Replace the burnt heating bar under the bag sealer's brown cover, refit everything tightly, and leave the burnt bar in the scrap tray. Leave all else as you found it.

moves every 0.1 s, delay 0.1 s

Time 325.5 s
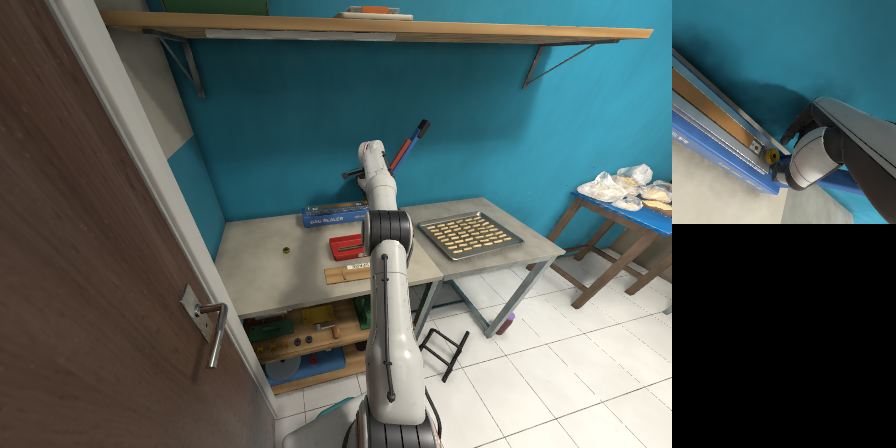C536 R535627484527596505480500598023t521535676i522598678m509562605r486557594l470555585e523573347

R475497481
R492498472t507510499
R515498477t502504500
R531499493t501501500
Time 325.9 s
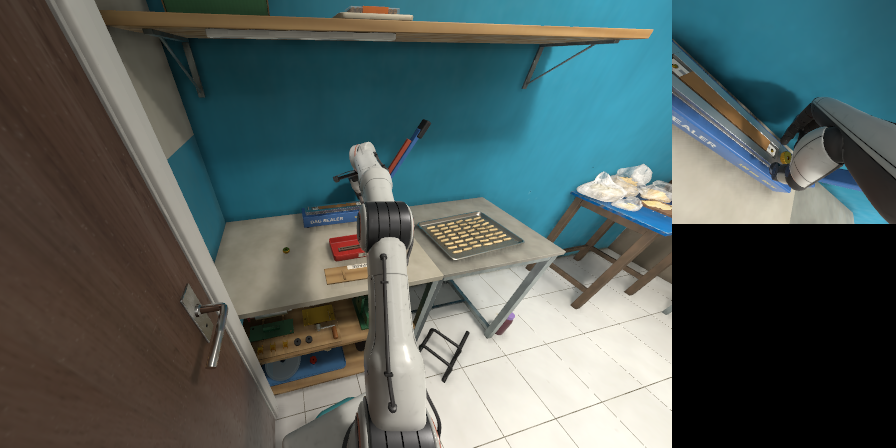C536 R528627477528596506480500598023t522536676i522598678m509562605r486557594l470555585e520563340

R529500510t499499500
R514500521t499499500
R496499525
R479499513
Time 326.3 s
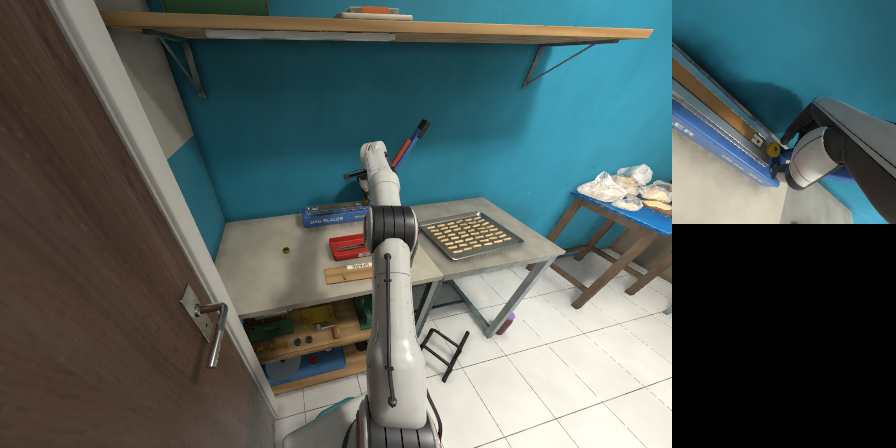C536 R536627483527596505480500598023t522536676i522598678m509562605r486557594l470555585e524568343

R467499498
R474498483t505505500
R490498472t507511499
R513497475t503505500
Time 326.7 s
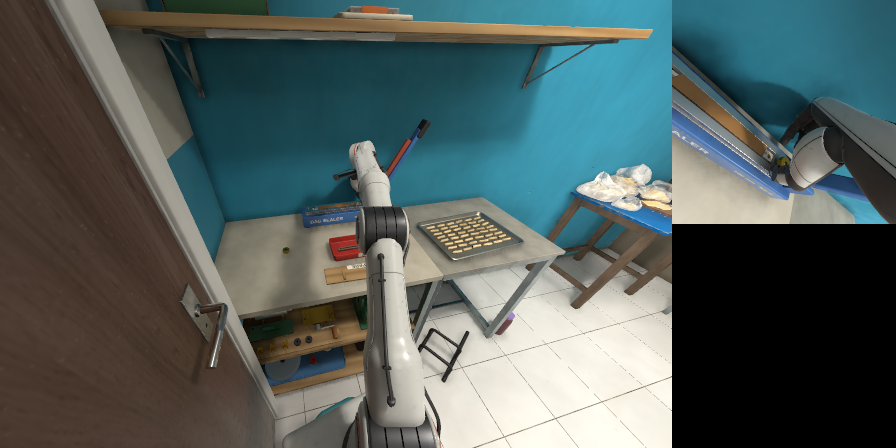C536 R527627481528596505480500598024t521534677i522598678m509562605r486557594l470555585e520569344

R530498491t500501500
R530500509t499499500
R515501520
R497500525
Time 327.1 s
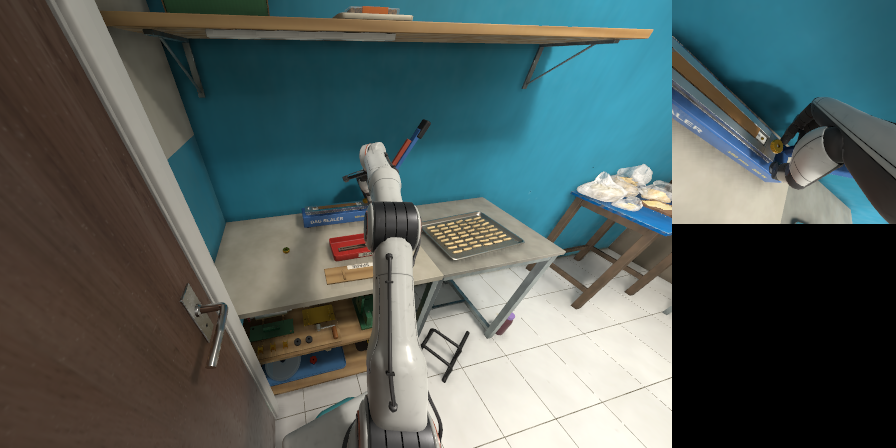C536 R536627480527596506480500598022t522536677i522598678m509562605r486557594l470555585e523563340

R480499515
R468499499
R473497484
R489497473t508511499
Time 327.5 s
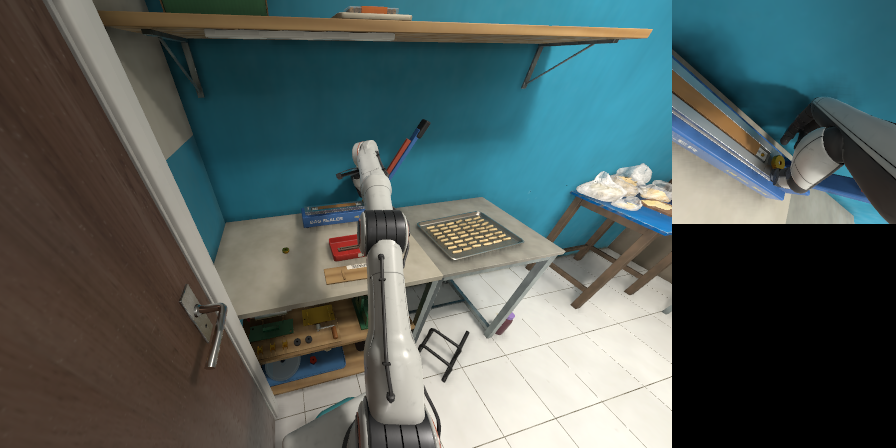C536 R528628484527596505480501598030t518528677i522598678m509562605r486557594l470555585e521572347

R511498474t503505499
R528499489t501501500
R530500507t499499500
R517500520
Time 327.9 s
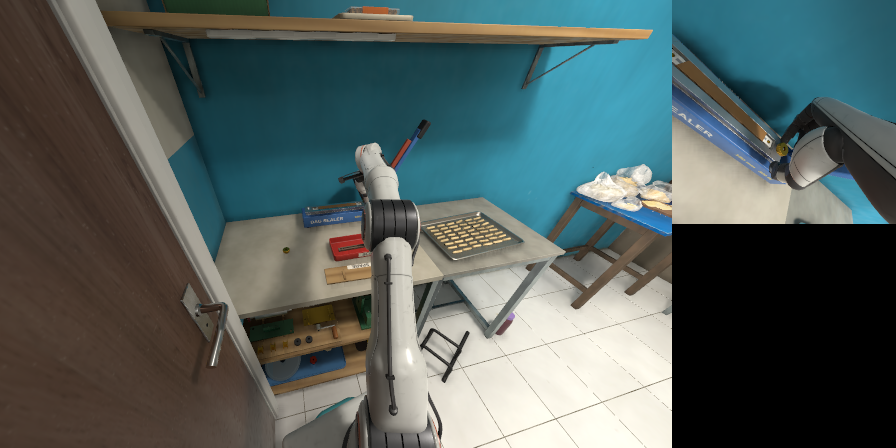C536 R534627477528596506480499598023t522537676i522601678m509562605r486557594l470555585e522561338

R500499526
R482499516
R468499500
R471497485
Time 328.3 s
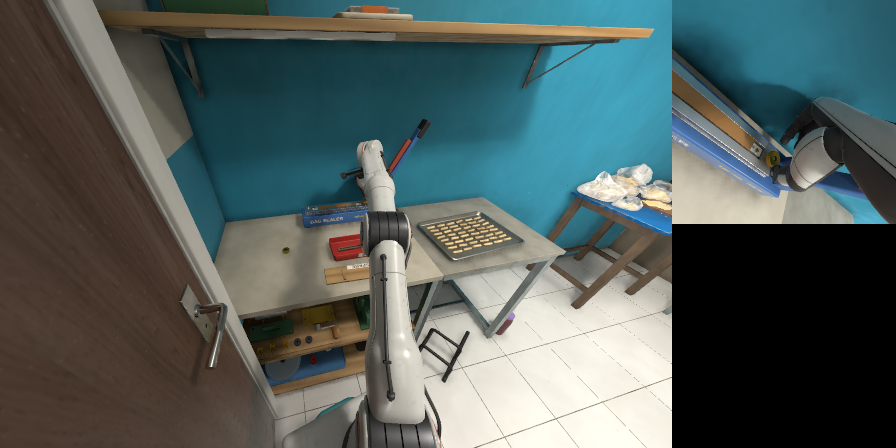C536 R532628485527596505480501598029t515530677i522598678m509562605r486557594l470555585e523574347

R487498474t508510500
R508498473t503506500
R526498487t501501500
R531499506t499499500
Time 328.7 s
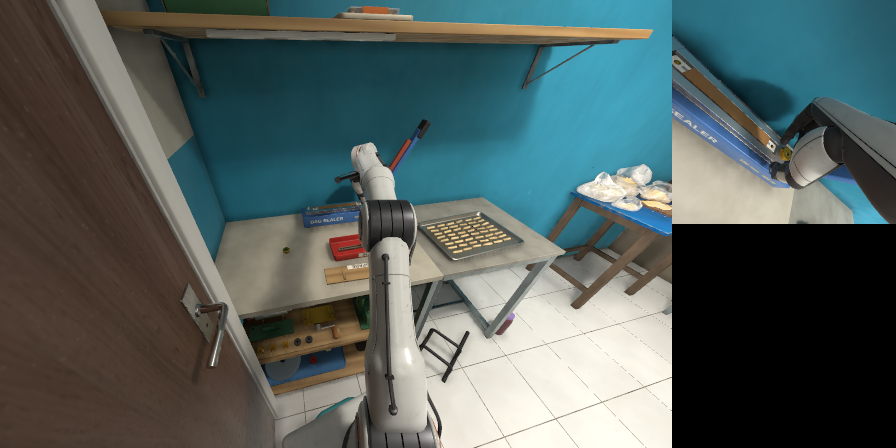C536 R530627476528596506480500598022t522537677i522598678m509562605r486557594l470555585e520561338

R519500519
R501500526
R484499518
R469500502
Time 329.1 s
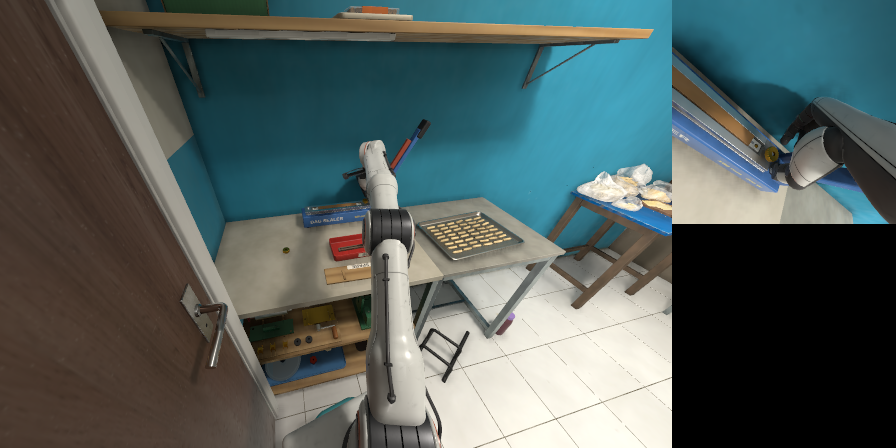C536 R535627485527596505480500598024t521535677i522598678m509562605r486557594l470555585e523571346

R470498486
R483498474t508509499
R506497473t504507499
R525498486t501502500
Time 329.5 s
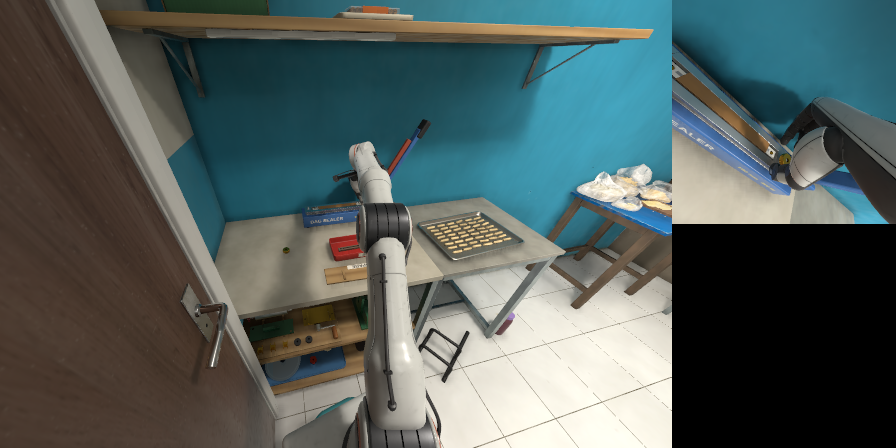C536 R527627478528596506480500598023t522535677i522598678m509562605r486557594l470555585e520565341

R532499504t499500500
R521500518t499499500
R503500525
R485500520
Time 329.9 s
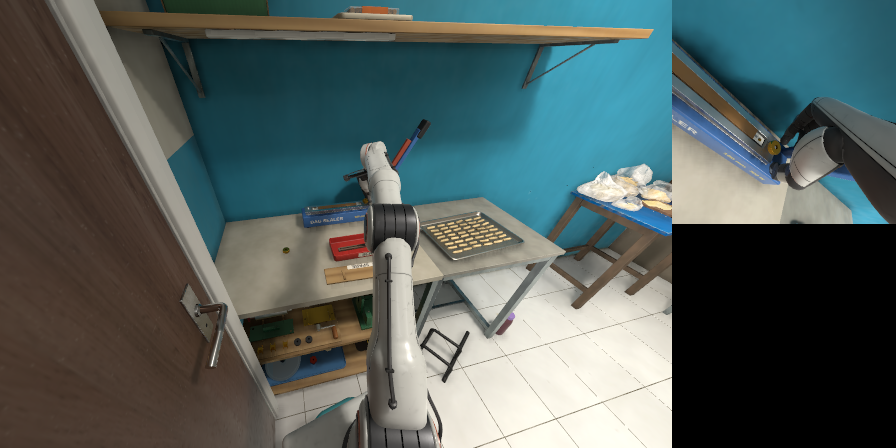C536 R536627480527596506480500598022t521536677i522598678m509562605r486557594l470555585e523566342

R470500504
R470498488
R482497476t508508500
R503498472t505508499
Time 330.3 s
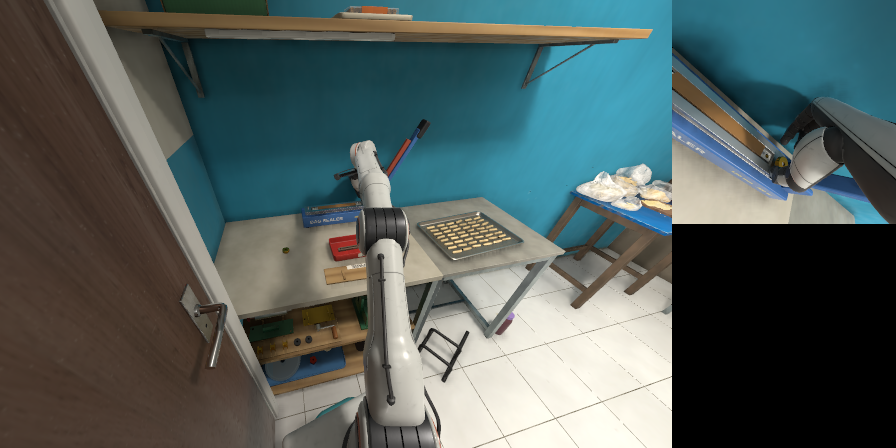C536 R527627482527596505480500598025t520533677i522598678m509562605r486557594l470555585e520570345

R523498484t501502500
R533499501t499500500
R522500517
R504500525t499499500i500496500
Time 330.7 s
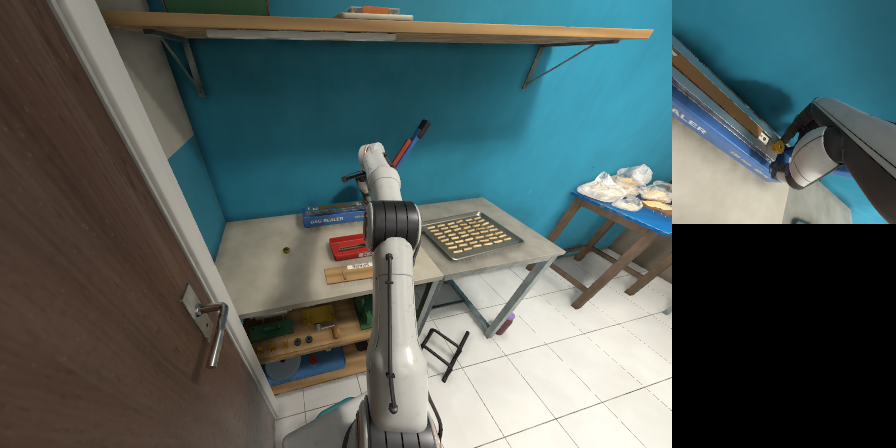C536 R535627478528596506480499598023t522537677i522600678m509562605r486557594l470555585e523562339

R487500521i500499500
R472500506
R469498490
R481497477t507508500
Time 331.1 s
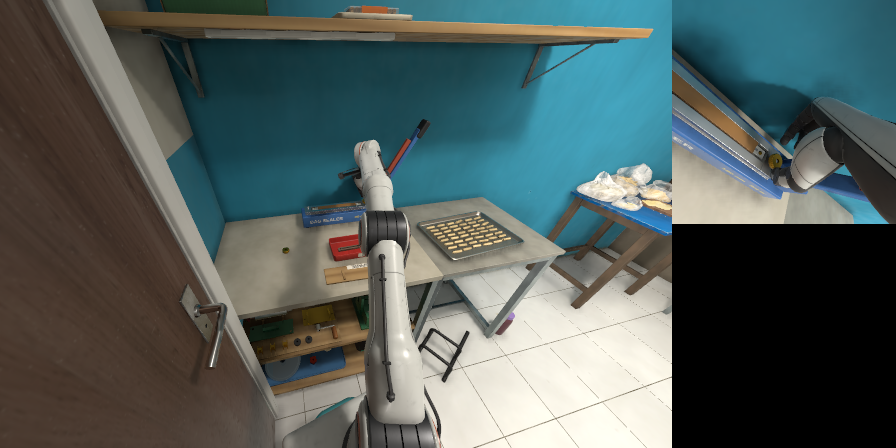C536 R529628484527596505480501598031t516527677i522598678m509562605r486557594l470555585e521573347

R501498472t505509499
R522498483t501502500
R532499500
R523500516t499498500
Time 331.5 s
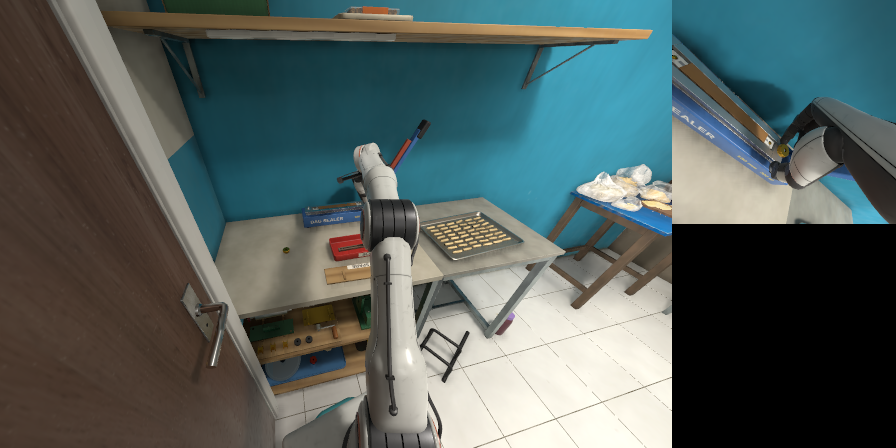C536 R532627477527596506480499598023t522537677i522600679m509562605r486557594l470555585e521561338

R506500524t499499500i499496499
R489500522
R473499508i500499500
R468498496
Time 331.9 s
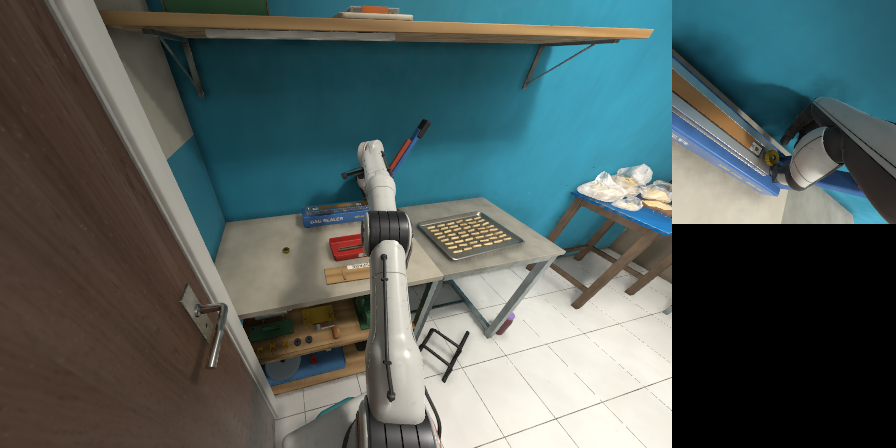C536 R534627485527596505480501598028t518531677i521597678m509562605r486557594l470555585e523573347

R475498495t507508499
Rt506512499
Rt502505499
R501498499t500501500
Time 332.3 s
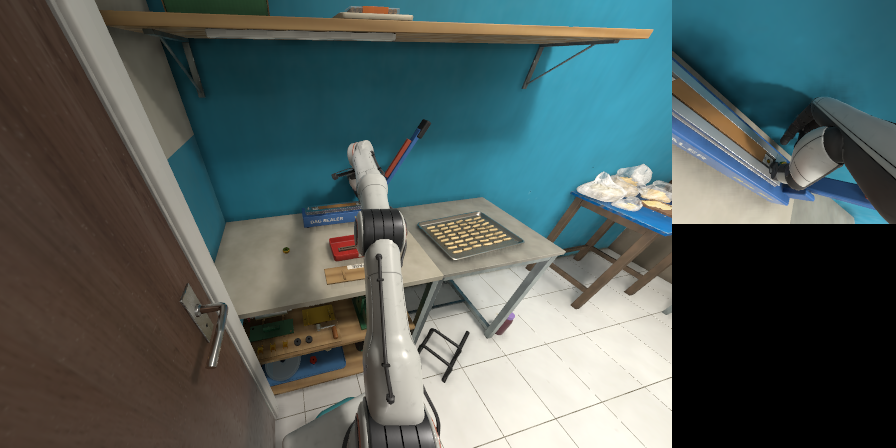C536 R526627484528596505480500598021t523537676i522598678m509562605r486557594l470555585e519571346

R501498494t499498500
R504498481
R508498471
R521498481
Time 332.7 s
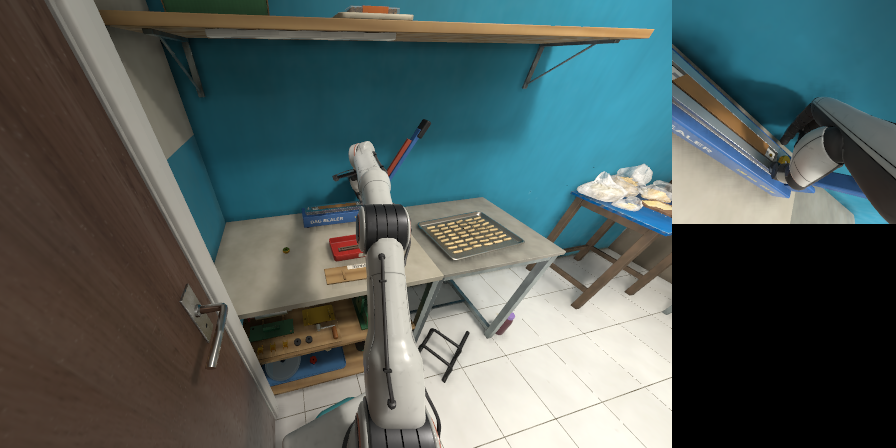C536 R527627479528596506480500598022t522536676i522598678m509562605r486557594l470555585e520566342

R532499499
R524501515
R507501524i499496499
R490500524
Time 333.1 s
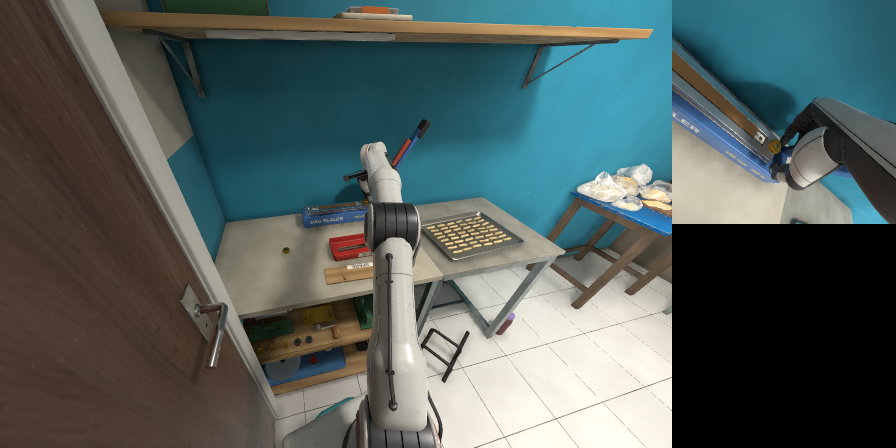C536 R536627481527596506480500598023t522536676i522598678m509562605r486557594l470555585e523564341

R475500509
R468498493
R478497479t506507500
R497498471t505510499
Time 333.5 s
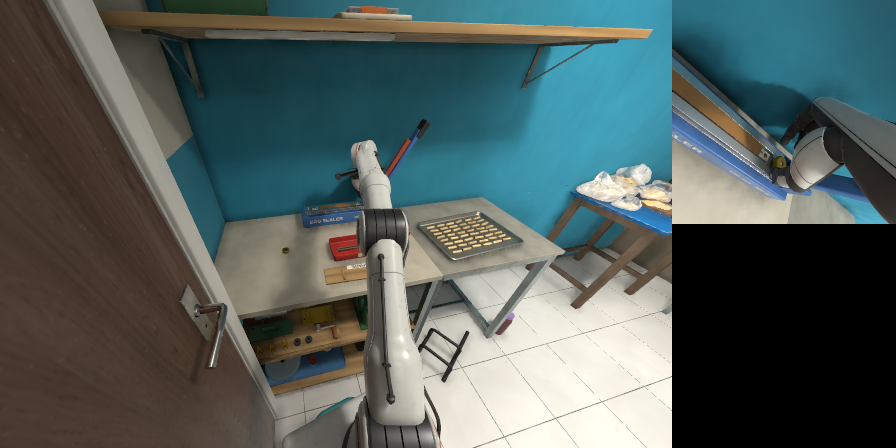C536 R527627483527596505480500598027t520532677i521597678m509562605r486557594l470555585e521571346

R518498479t501503500
R532499496t499500500
R526500514
R511500523t499499500
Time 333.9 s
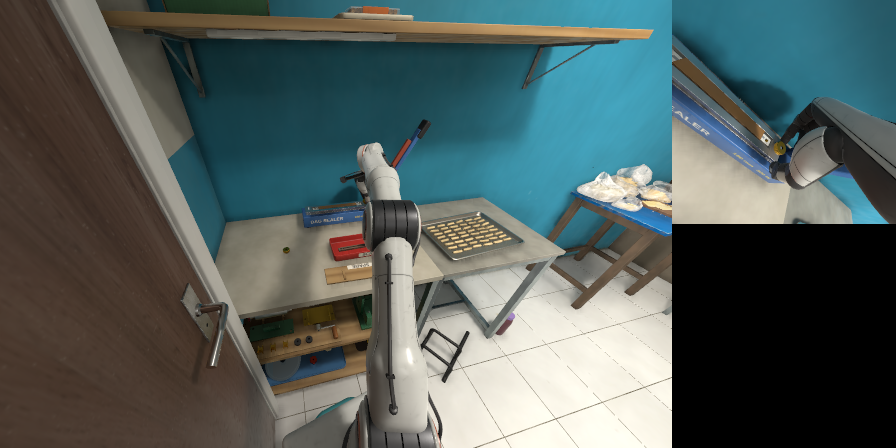C536 R535627478528596506480500598023t522537677i521600678m509562605r486557594l470555585e522561338

R492500524
R476500511
R467499495
R476497480t507506499
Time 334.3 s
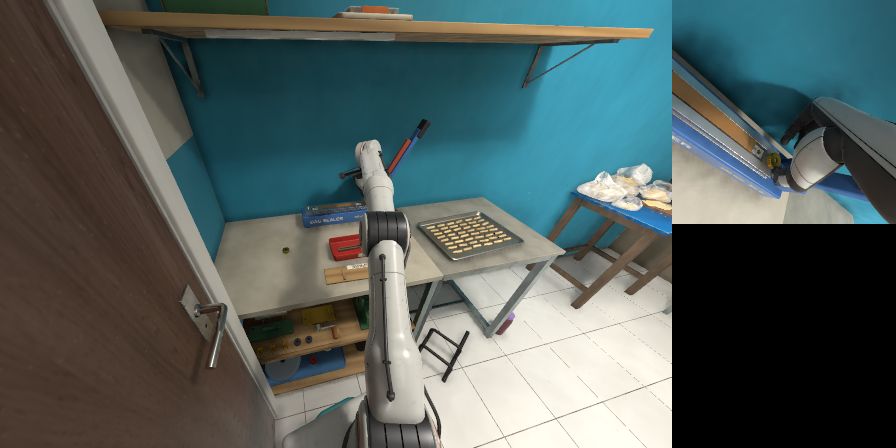C536 R531628485527596505480501598031t514528677i521598678m509562605r486557594l470555585e522574347

R494498471t507510499
R517498478t502503500
R532499494
R527500512t499499500
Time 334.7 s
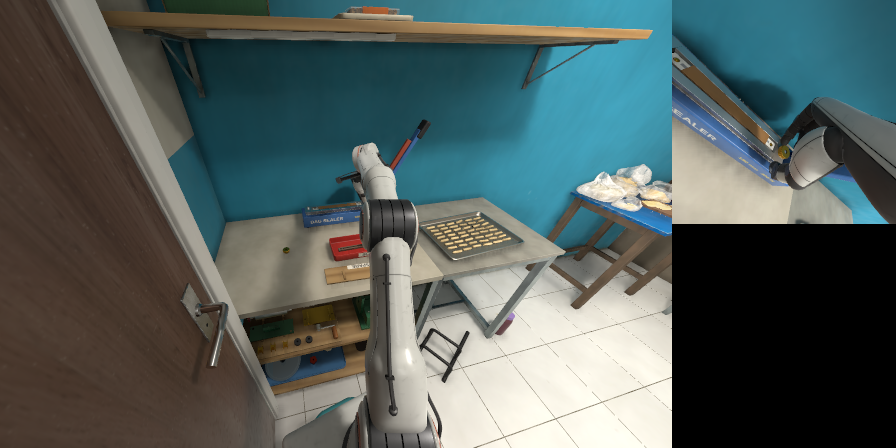C536 R531627477528596506480499598023t522537676i521599678m509562605r486557594l470555585e521561338

R512500523
R494500525
R478499512i500499500
R467498496
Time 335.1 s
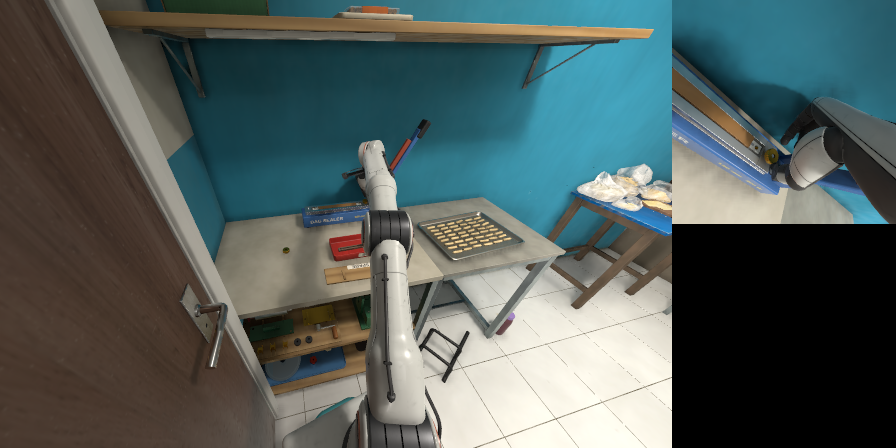C536 R534628485527596505480501598027t520532677i521598678m509562605r486557594l470555585e523573347

R475497481t505506500
R492498472t506511499
R515498477t502504500
R531498492t500501500
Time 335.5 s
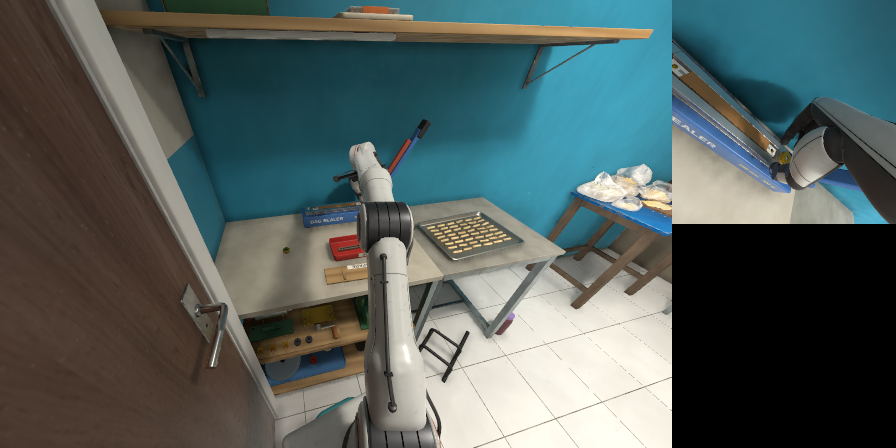C536 R528627477528596506480500598022t522536676i521598678m509562605r486557594l470555585e520563340

R529500510t499499500
R515500522
R496500526
R479499514
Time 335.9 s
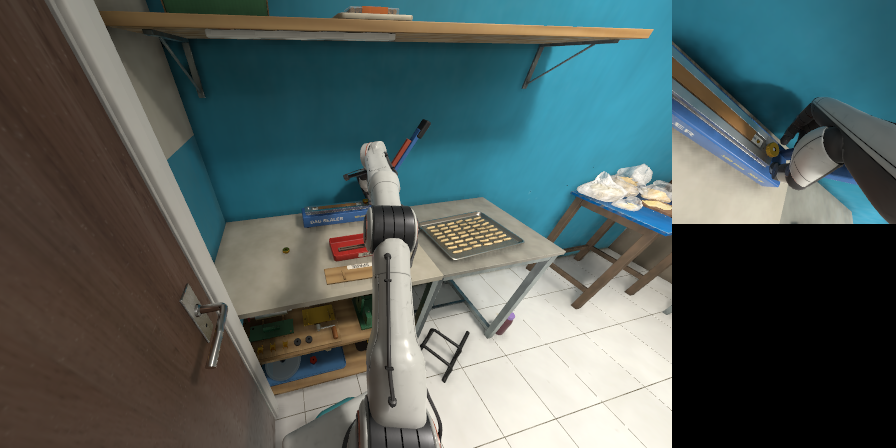C536 R536627483527596505480500598022t521536676i522598678m509562605r486557594l470555585e524568343

R468499497
R473498482
R488498471t511509500
R512498476t505505500
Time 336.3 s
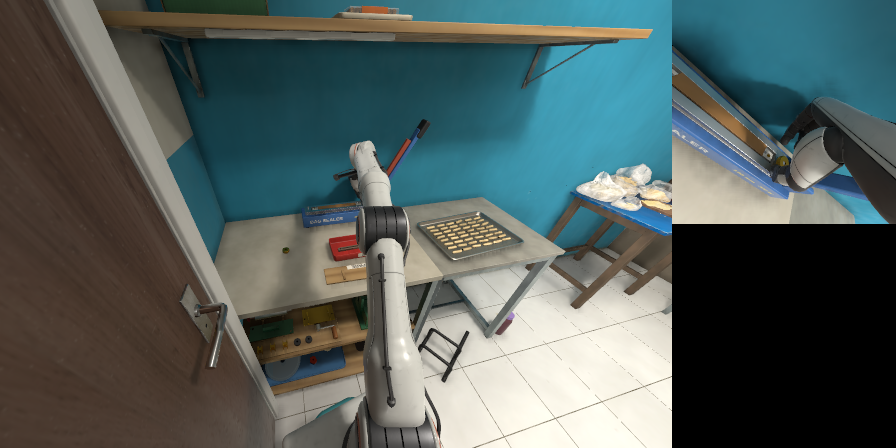C536 R527627482527596505480500598026t519532677i522598678m509562605r486557594l470555585e520568344

R530498491t501501500
R529500509
R515500520t498499500
R498500525
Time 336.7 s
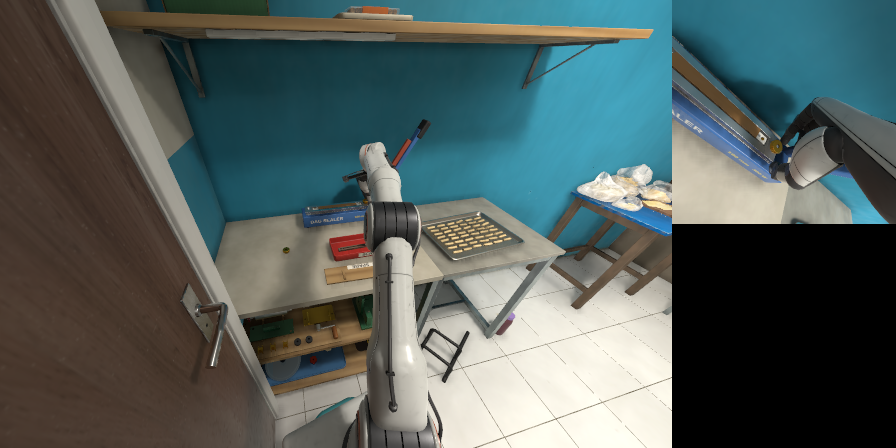C536 R536627480527596505480500598022t522536677i522598678m509562605r486557594l470555585e523563340

R481499516
R468499500
R478498489t505504500
R499498485t513509500
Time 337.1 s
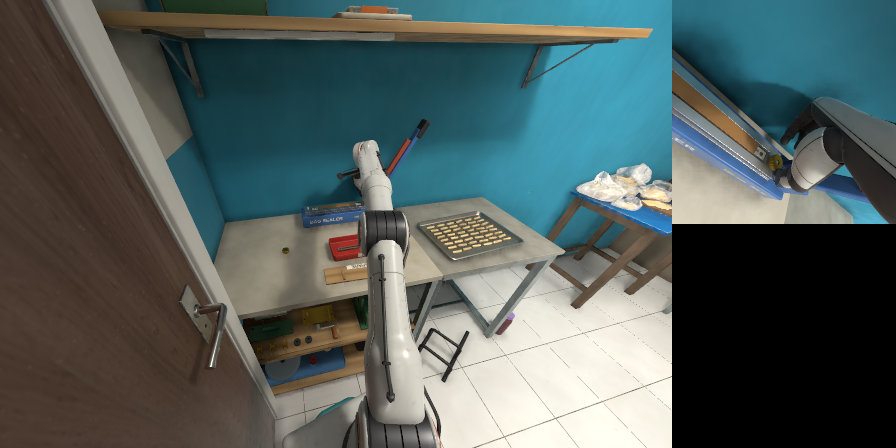C536 R531628485528596505480501598030t511529677i522598678m509562605r486557594l470555585e521573347

R511499489t509509499
Rt502503499
R501499498t499499500
Rt497498500
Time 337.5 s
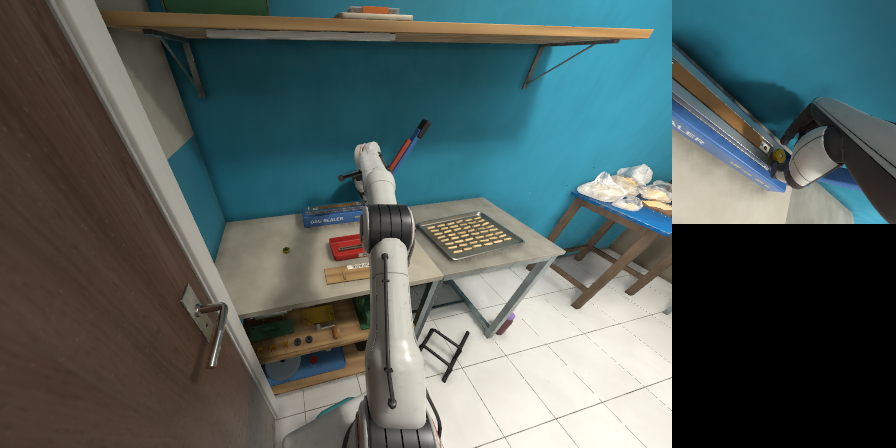C536 R531627481527596506480500598021t524538676i522598678m509562605r486557594l470555585e522566342

hold
hold
hold
R500498498
hold
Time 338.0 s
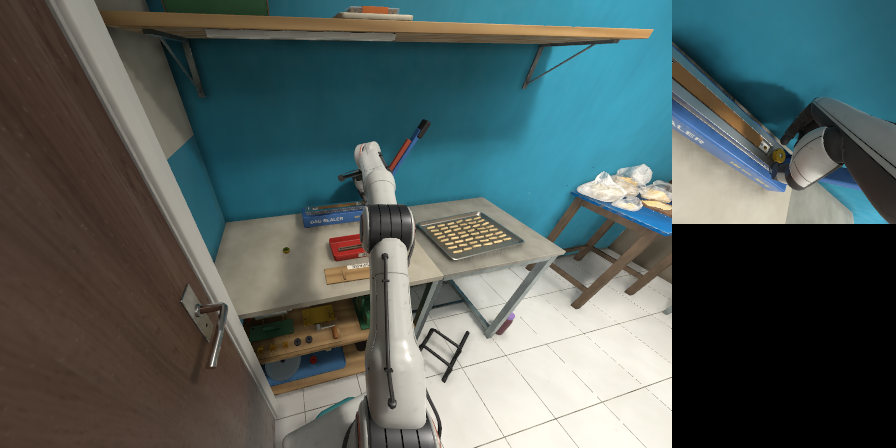C536 R531627481527596505480500598023t521536676i522598678m509562605r486557594l470555585e522566342

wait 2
Rt500501500
R500499499t500507500i500493500
Rt500511500i500488500
Rt500511500i501488500
Rt500500499i500499500
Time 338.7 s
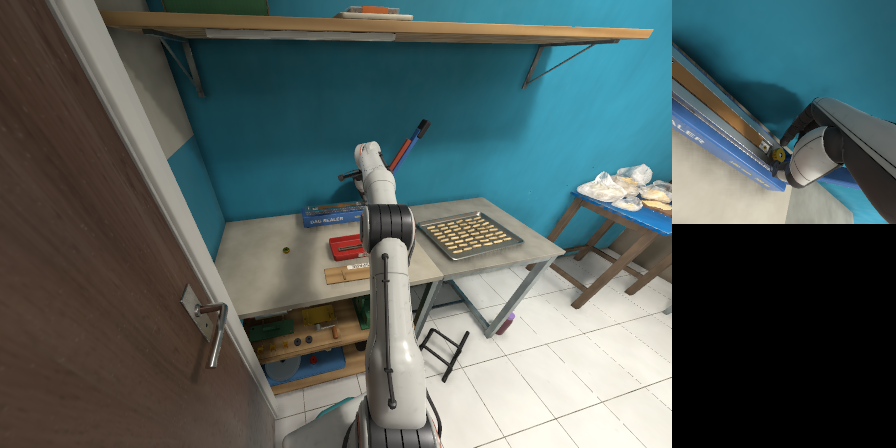C536 R531627481527596505480500598015t521541677i522592678m509562605r486557594l470555585e522566342

Rt501507497i501496497m500500498r500500498l500500498
Rt501518494i502485494m500499495r500500496l501500496
Rt503528491i504476491m500500495r500500496l501501496
Ri503479492m500500495r500500496l501501496
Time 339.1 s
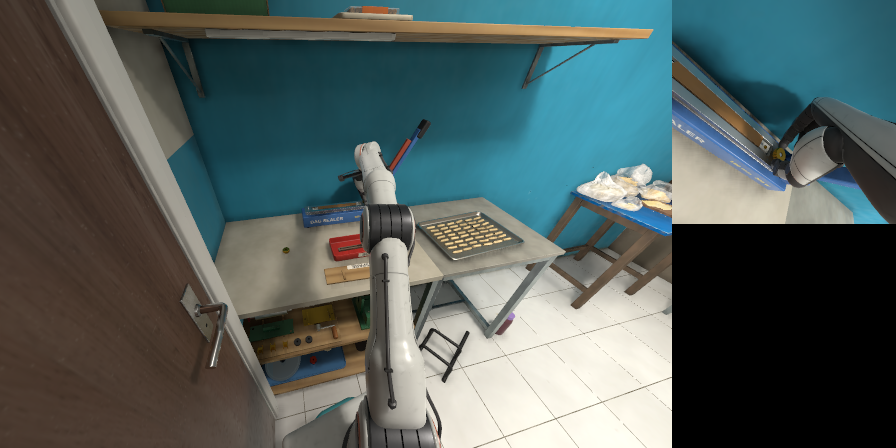C536 R532628481527596505480500598010t522543676i523586676m509562603r486557592l470555583e522566342

Rt503528491i504477492m500500496r500500496l501501496
Rt502528491m500500496r500500496
Rm500500496r500501496l500501497
Rm500500496r500501496l500501497
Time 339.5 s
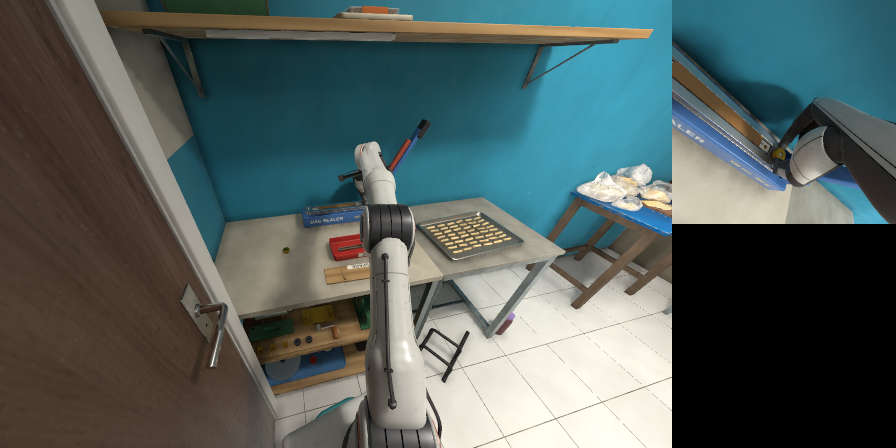C536 R532627481527596505481500598008t522544676i523585677m509562598r486557587l470557578e522566342

R500499499500501500500i503477491m500500496r500501496l500501497
R500498500500505500500m500500496r499501496l500501497
R500498500501510500500m500500496
R500498500501513500500
